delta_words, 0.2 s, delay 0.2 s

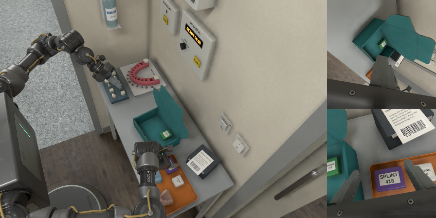R 90 1021 476, 59 74 31, 46 1 -89, 82. L -176 871 786, 70 69 -18, 67 -72 -17, 0. Base. Camera 1122, 4 80 60, 100 -5 0

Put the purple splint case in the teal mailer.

R left 7 down 12 near 12 tipnear 1 cw 1 L away 1 B500500500
